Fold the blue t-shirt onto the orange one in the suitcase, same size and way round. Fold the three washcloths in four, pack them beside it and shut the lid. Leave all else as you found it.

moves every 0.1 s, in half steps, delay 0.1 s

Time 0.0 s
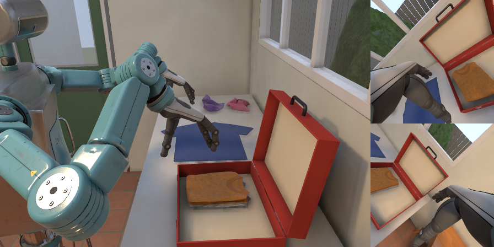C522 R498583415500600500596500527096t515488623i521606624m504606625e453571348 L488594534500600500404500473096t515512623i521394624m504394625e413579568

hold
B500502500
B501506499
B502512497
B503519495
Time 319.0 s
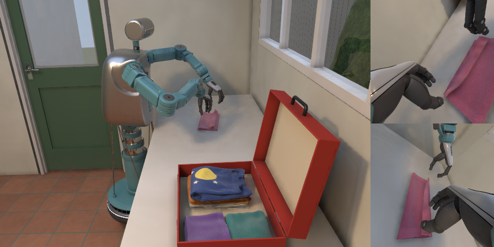C522 R522661686500600500566500575042t516518624i521575625m504575625e472620604 L543663739500600500412500547041t515481624i521425625m504425625e486592810

R503506495500538500500 L499512496500488500500t500499500m500501500e505504490
R503506495500536500500 L500512497500488500500e505504490
R505508493500536500500 L500514497500488500500e503506492
R505510496500536500500 L499514498500488500500
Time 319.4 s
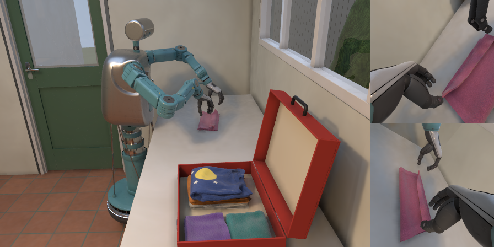C522 R523662685500600500584500554042t516518624i521575625m504575625e472623606 L543666738500600500408500539038t515480624i521426625m504427625e487593809

R503510495500536500500 L499514498502488499500t500499500
R503510495500534500500 L500516497500488500500t500499500i500501500
R505512493500534500500e507512515 L500516497500490500500
R506512495500532500500 L500518497500492500500
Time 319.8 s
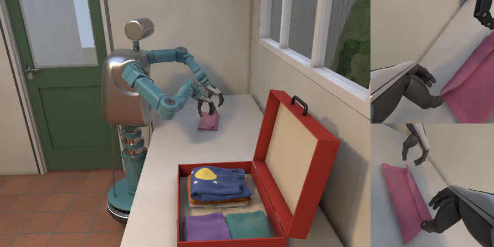C522 R523664684500600500594500534042t516518624i521575625m504575625e472626608 L542668738500600500405500532038t515479624i521426625m504427625e488595807

R505510496500530500500 L499520498500494500500
R503512495498528501500 L500522497500496500500
R503512495497528500500 L500526497500496500500
R505512496499526498500 L500528497
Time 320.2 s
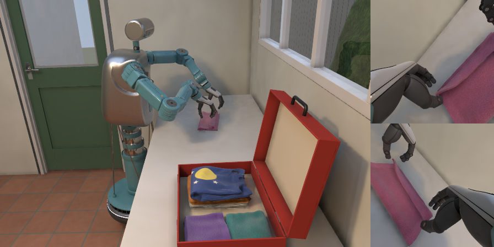C522 R524667683500600500600500509042t516518624i521575625m504575625e474630613 L542673737500600500404500527037t515479624i521427625m504427625e488599805

R505510496500524500500 L500528500500498500500
R503510495500522500500 L499526498500498500500
R502508496500520500500 L499522498500496500500
R502506499500512500500 L500514500
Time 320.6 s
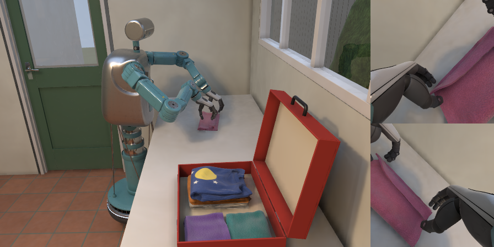C522 R525669682500600500600500491042t516518624i521575625m504575625e475633616 L542679737500600500403500525037t515479624i521427625m504427625e488603804

hold
R500500500
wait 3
L502502499t500498500i500502500m500503500
Lt500496500m500502500
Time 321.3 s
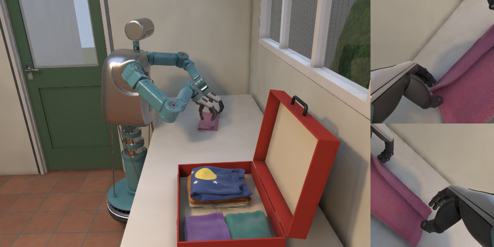C522 R525670682500600500599500488042t516518624i521575625m504575625e475633617 L542680737500600500403500524037t515479624i521427625m504427625e488603804

L503502497t501489498i500506499m500504499
Lt500496500i500504500m500504500
L503500500t500497500i500504500m500505500
L503500500t499499501i500503501m500504501
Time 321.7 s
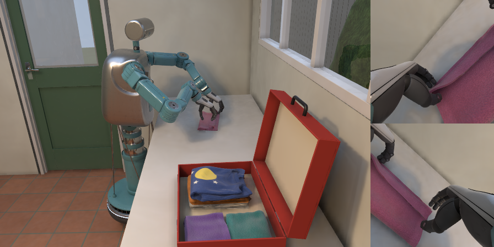C522 R525670682500600500599500488042t516518624i521575625m504575625e475633617 L543680737500600500403500524025t516472624i521432625m504431625e488604803

L504500499t499497500i500504500m500505500
L504500499t500496500i500504500m500505500
Lt500496500i500505500m500505500
L503500500t500496500i500504500m500506500
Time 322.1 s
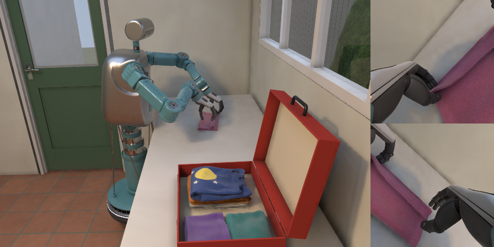C522 R525670682500600500599500488042t516518624i521575625m504575625e475633616 L544680737500600500403500524017t515469624i521437625m504437626e489604803

Lt500496500i500505500
L503500497i500503500m500501500
Lt501491497i500506498m500503498
Lt502483494i499511496m501507497
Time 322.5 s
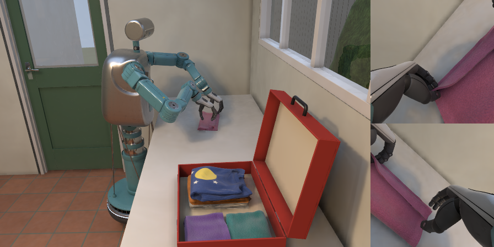C522 R525670682500600500599500488042t516518624i521575625m504575625e475633616 L544680737500600500403500524008t515465624i521442625m504442626e489604802

Lt502479491i499514494m501509496
Lt502482493i499512495
Lm500504498
Lt502483493
Li500513495m500505498
